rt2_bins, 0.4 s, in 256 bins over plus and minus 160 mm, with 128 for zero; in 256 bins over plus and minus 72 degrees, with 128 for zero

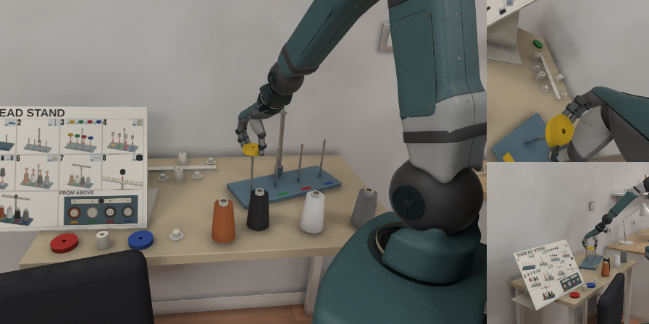R 513 -192 942, -2 -10 -99, 96 -28 1, 51, tips 14 11 124, 24 77 125, 6 77 125. Base. Camera 22 497 1309, 54 -72 -44, -79 -61 3

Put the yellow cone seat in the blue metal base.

0 128 127 102 137 125 115 159 128 128 128 128 128 128 128 128 128 128 128 128
